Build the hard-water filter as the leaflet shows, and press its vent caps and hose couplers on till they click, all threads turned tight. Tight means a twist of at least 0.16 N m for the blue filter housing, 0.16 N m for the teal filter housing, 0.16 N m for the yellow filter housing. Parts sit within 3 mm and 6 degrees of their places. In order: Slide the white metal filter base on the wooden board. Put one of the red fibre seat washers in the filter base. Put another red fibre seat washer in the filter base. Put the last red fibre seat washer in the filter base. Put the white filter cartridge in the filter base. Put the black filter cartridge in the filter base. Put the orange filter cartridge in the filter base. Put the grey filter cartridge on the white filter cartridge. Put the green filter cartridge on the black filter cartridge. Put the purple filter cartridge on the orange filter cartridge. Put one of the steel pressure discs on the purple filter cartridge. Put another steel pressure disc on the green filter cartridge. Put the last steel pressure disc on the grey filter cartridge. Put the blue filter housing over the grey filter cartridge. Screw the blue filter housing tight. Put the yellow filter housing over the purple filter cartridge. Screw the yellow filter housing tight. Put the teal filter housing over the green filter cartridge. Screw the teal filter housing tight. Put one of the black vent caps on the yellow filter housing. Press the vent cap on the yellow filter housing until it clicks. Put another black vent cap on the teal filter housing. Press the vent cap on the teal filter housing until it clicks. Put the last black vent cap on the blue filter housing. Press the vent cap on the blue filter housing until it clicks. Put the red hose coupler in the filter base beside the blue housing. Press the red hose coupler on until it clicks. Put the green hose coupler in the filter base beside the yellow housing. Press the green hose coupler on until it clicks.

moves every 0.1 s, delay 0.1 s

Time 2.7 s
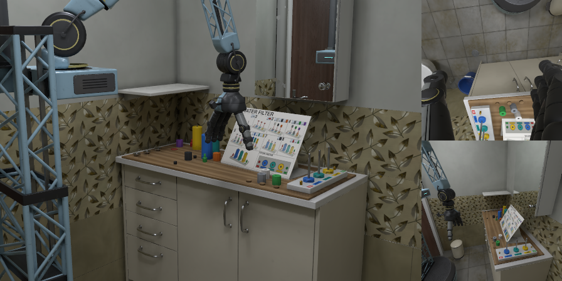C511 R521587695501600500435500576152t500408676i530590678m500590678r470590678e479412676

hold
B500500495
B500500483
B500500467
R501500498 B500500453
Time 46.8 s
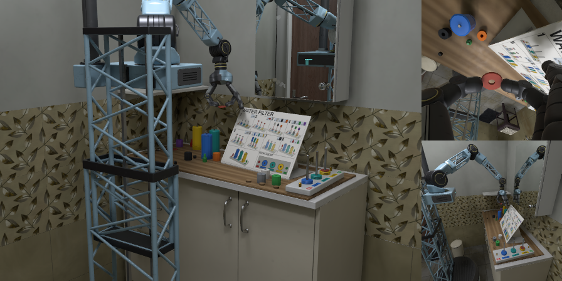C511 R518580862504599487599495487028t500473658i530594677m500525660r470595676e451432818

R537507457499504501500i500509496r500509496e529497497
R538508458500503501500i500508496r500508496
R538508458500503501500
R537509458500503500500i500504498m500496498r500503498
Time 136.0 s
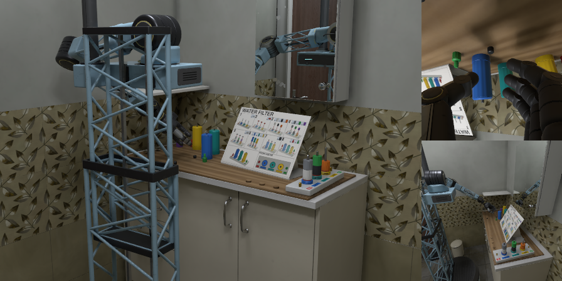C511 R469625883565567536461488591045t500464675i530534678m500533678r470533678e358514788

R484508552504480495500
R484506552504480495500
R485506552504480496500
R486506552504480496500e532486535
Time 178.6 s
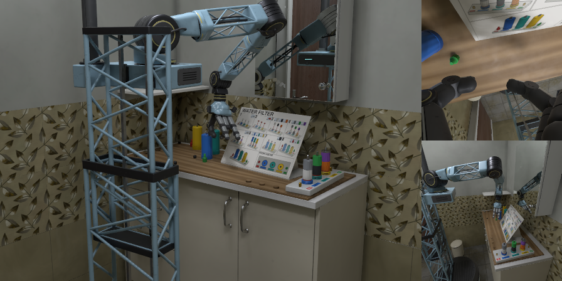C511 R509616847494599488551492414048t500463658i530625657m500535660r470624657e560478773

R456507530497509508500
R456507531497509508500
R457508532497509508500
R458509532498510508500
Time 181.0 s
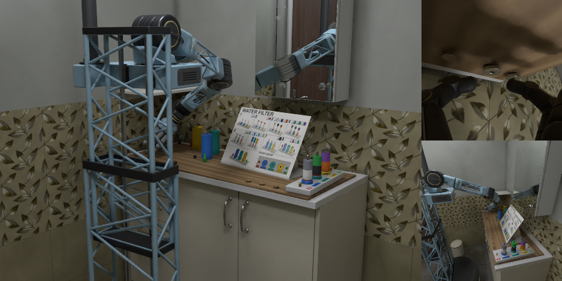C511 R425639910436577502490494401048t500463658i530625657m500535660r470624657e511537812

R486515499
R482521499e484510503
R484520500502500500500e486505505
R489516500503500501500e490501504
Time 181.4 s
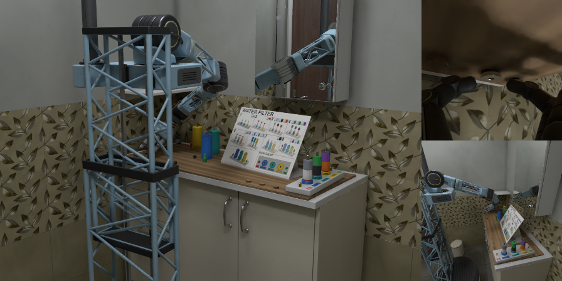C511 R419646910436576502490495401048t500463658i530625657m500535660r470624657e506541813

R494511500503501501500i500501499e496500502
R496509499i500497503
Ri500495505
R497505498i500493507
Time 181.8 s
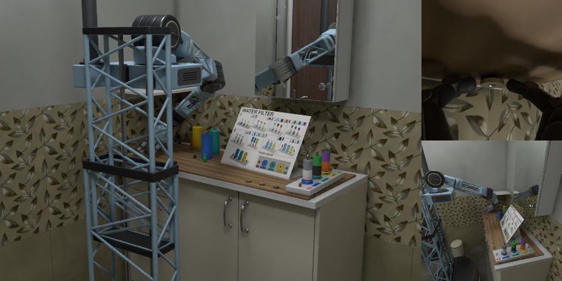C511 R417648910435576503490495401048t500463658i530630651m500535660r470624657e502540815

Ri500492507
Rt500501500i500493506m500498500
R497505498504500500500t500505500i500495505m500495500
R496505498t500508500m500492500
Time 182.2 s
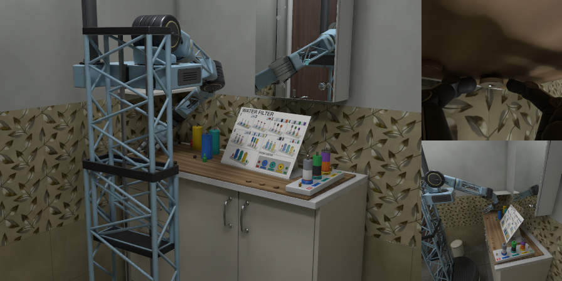C511 R417648910435576502490494401047t500463658i530630651m500534660r470624657e502540816

R497505498503501500500t500511500m500490500
R499505498t500506500m500495500
Rt500499500m500499500
Rt500502498i500492507m500495497r500497502
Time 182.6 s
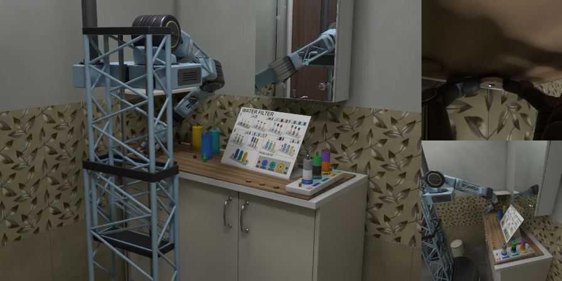C511 R417649910436577502490495401034t500470658i530631651m500527661r470624657e502540816

Rt500505497i500491509m500490495r500494505
Rt500507497i500492508m500488494r500492506
Ri500493507m500489496r500492506
Rt500508497i500491508m500489496r500492506
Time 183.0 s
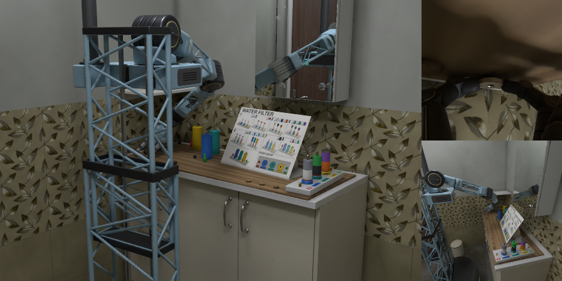C511 R417649910436577501491494401032t500469657i530630652m500525659r470618662e501540816

Ri500490509r500492505
Ri500489510r500492505
R499504499i500488511r500492505
R503500497
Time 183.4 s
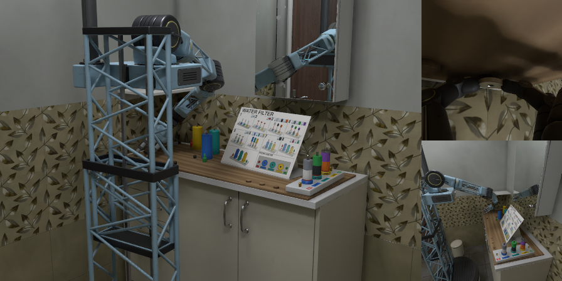C511 R417648910436577501491493401032t500469658i530628654m500525659r470608669e501540816

R509495494i500488511r500493504
R518488486t500510496i500488510m500490497r500493504
R527483476504502500500i500489509m500492497r500493504
R533480468t500512496i500491506m500490497r500494503
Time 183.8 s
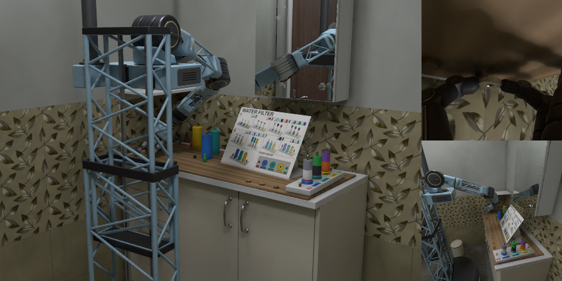C511 R421645906436577503489495401032t500469658i530616664m500524659r470600673e508537814

R536481462502501501500i500492505
R536484459501501501500t500509496i500492505r500497501
R537485459500502500500t500509496i500492505m500487495
R537487458i500492505e543478467
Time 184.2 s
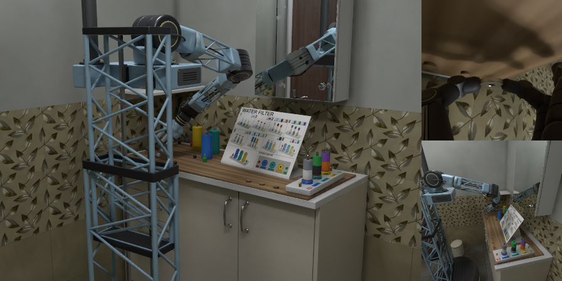C511 R436638890436577507486498401032t500471658i530607671m500526660r470595676e531528802

R538488459e540480465
R539489460499500500500e537483464
R541489462e534485463
R542489464e532487461
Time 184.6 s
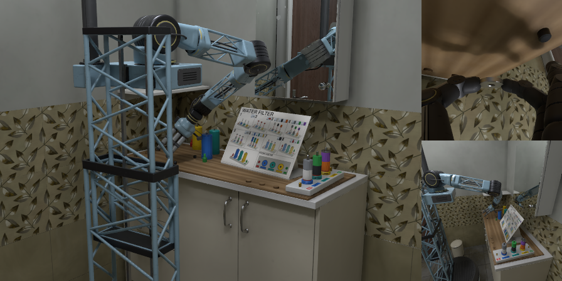C511 R452633873437577509484498401032t500471658i530600675m500526660r470594676e548519788

R542489465e529489461
R543490465499498500500e527489460
R544490465
R544490466499498500500
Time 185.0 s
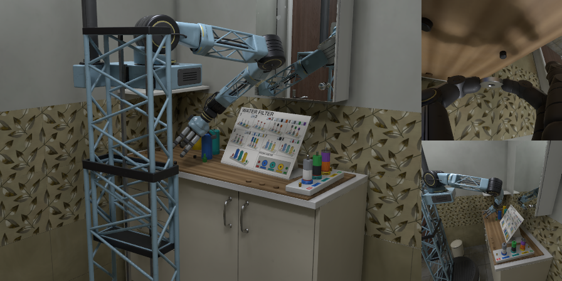C511 R470629858437577508485498401032t500471658i530600675m500526660r470594676e561513771

R544489467499498500500
R544489467
R544490467499498500500
R544490467
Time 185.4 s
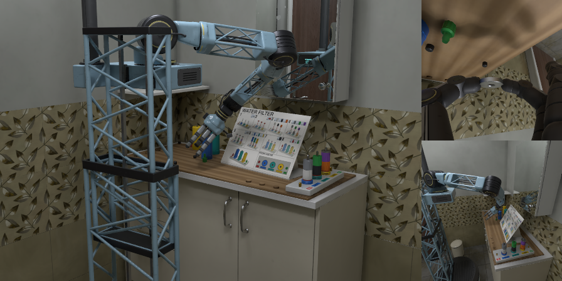C511 R489624844437577506487498401032t500471658i530600675m500526660r470594676e571509752

R544490467500498500500
R544490467500498500500
R544490467499498500500
R544490468e506489466
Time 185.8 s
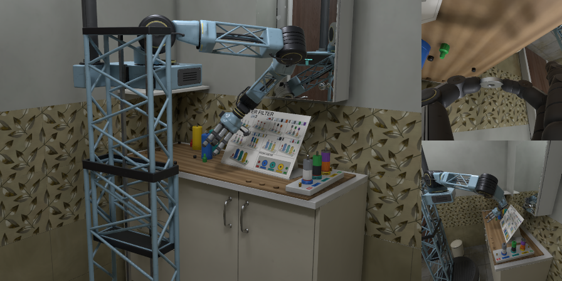C511 R507620829437577505489498401032t500471658i530600675m500526660r470594676e576505733

R544490468499498500500e505488466
R544490467t500508497m500488496e504489464
R544490467m500487495e503492464
R544489467499499500500m500488495e501490468
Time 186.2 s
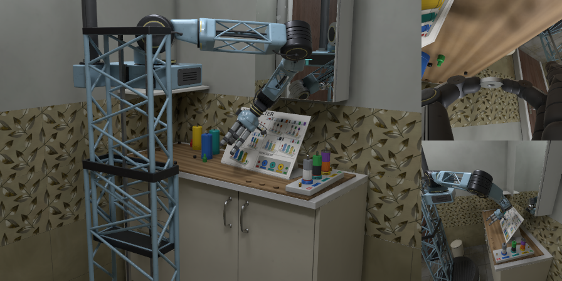C511 R526615815437577504491497400032t500471658i530600675m500526661r470594676e579500718

R543489467499498500500t500508496m500487494e500491470
R543489468t500509496m500486494e500490473
R543492468500498500500
R544490468
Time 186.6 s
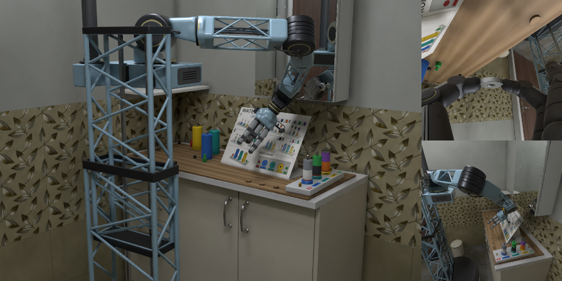C511 R545611801437577502493497400032t500471658i530600675m500526660r470594676e579496704

R545488468499498500500
R543490467
R544490468499498500500
R545490469499498500500
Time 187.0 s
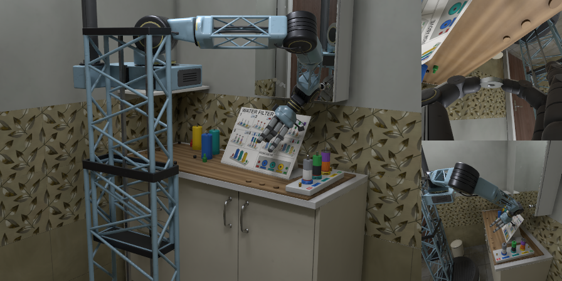C511 R564606787437577501495496400032t500471658i530600675m500526660r470594676e578493693

R546490471499497500500
R547491475499495500500
R549492478499493500500
R551498480499492500500
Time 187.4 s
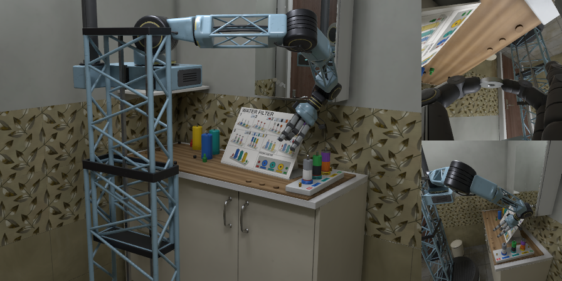C511 R583602775436577497500496400032t500471658i530600675m500526660r470594676e577492689

R551504481499492500500
R549512483498492500500
R544518486498493500500
R533520491499494500500
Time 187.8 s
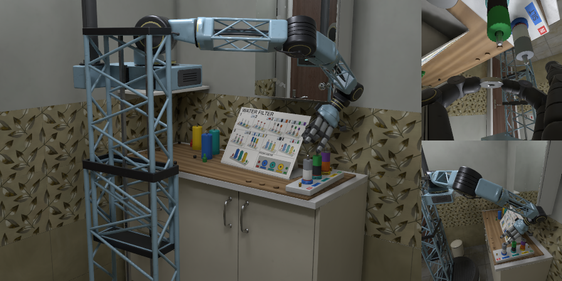C511 R605604766436576489511495401032t500471658i530600675m500526660r470594676e579497697

R521519495
R510512497499498499500
hold
Rt500508497m500488496
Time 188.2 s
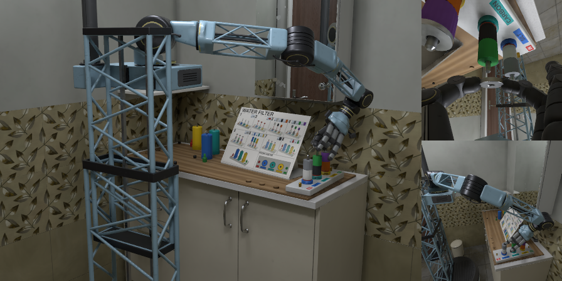C511 R613610764436576486515494401032t500471658i530600675m500526660r470594676e579506706

Rt500505498m500492497
R500501502t500504498m500494498
R500504504
R500508505r500501500
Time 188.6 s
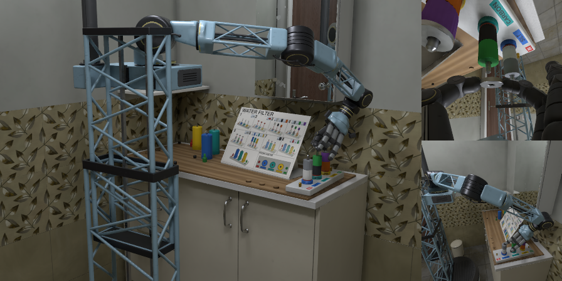C511 R613610764437576486515494401032t500470658i530600675m500526661r470594676e579505706

R499510504m500493497
R499510502
R500511500
R500512499
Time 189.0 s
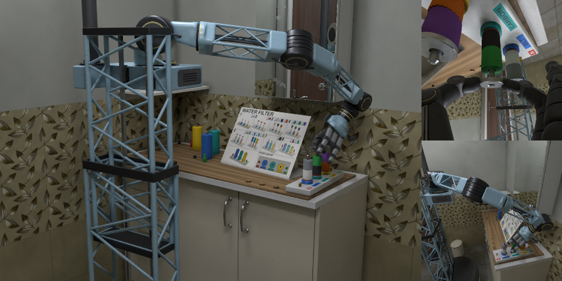C511 R613614766437576485516494401033t500470658i530600675m500526661r470595676e578508709

R500511500t500505498m500492497
R500508500
Ri500500499
hold
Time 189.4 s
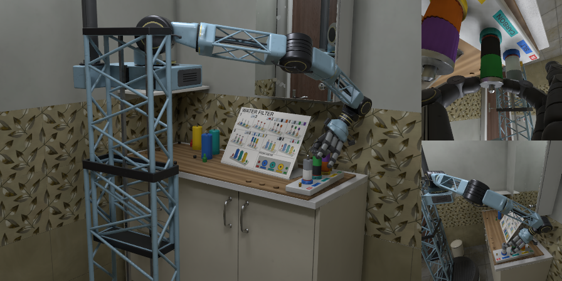C511 R613619766437576486515494401033t500470658i530600675m500526660r470595676e578511710

Ri500499500
Ri500496502
R500500500t500503499i500497501m500494498
Rt500501500i500500499m500498500
R500501500t500499500i500503499m500501500
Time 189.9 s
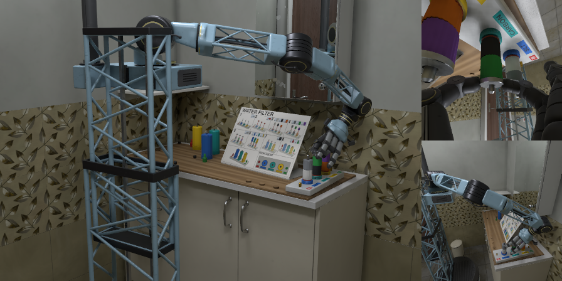C511 R613619766437576486515494401033t500470658i530596676m500526660r470595676e578512710

Ri500503499
Rt500499500
Rt500499500m500501500
Rt500497500m500503500
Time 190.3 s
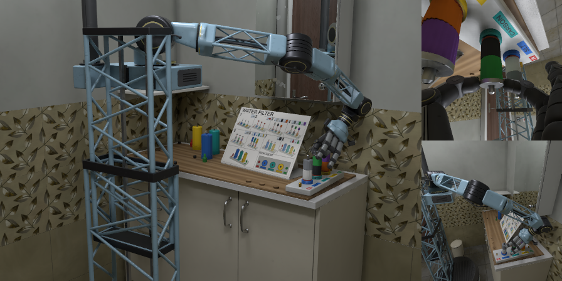C511 R613619766437576486515494401036t500469658i530599674m500528661r470595676e578512710

Rt500493500i500508495m500508499r500510495
Rt500494501i500516490m500506499r500517491
Rt500496500i500518488r500517490
R499499501t500499500i500516489r500516489
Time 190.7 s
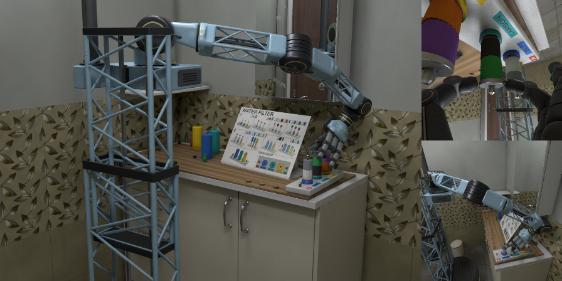C511 R613619766437576485515494401046t500464658i530606670m500534660r470604672e578512710

R496494501r500513490
R491488500500500499500i500506495r500510492
R480485501501500496500i500503497r500506495
R468484503501500495500
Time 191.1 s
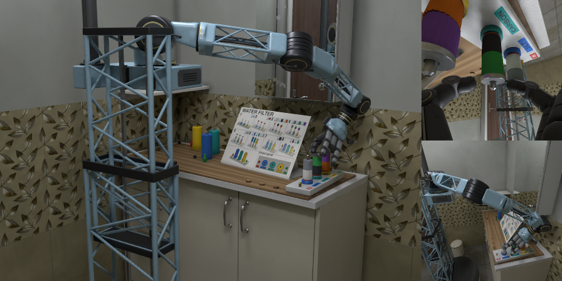C511 R611617766437577485515494401048t500463658i530622659m500535660r470621660e578509708

R458484506501500494500
R453486509502500493500
R450489513502499493500
R448492517502499493500
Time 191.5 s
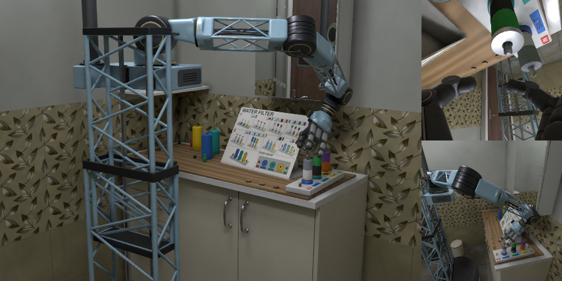C511 R595611768445583486515494401048t500463658i530624657m500535660r470624657e578495695

R448497523501498493500
R450502527501496493500
R451505530502495494500
R453506530502495494500
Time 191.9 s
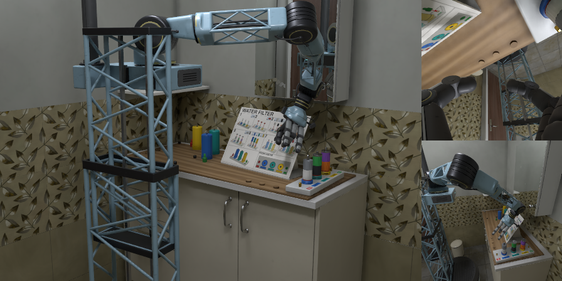C511 R574610777455588486519493402048t500463658i530624657m500535660r470624657e578485695

R453506529502495494500
R452506530502495493500
R452506530503495493500e500493534
R452506530503495493500e499496538
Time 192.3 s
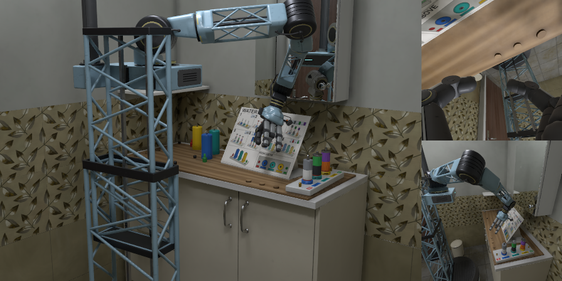C511 R554613790465593485525494403048t500463658i530624657m500535660r470624657e578481707

R453506530503495494500e498497540
R453506530503495494500e495496546
R453506530503495493500e493496549
R452506530503495493500e491498551
